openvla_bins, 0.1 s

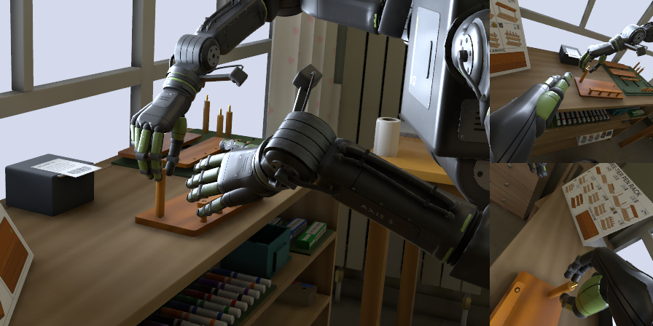R -142 13 1357, -9 97 22, -51 15 -85, 25, tips 15 27 124, 23 67 126, 6 67 125, -10 40 66, -22 39 59. L 30 35 1089, 32 38 87, 92 8 -37, 30, tips 56 -104 75, 26 -144 96, 5 -154 102, -17 -144 97, -39 -121 88. Base. Camera 469, 6 -96 -26

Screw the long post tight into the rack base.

128 128 128 129 112 123 67 128 128 128 128 128 128 128 128 128 128 128 128 128 128 128 128 128 128 128 128 128 78 128 128 128 128 128 128 128 128 128 128 128 128 128 128 128 128 128 128
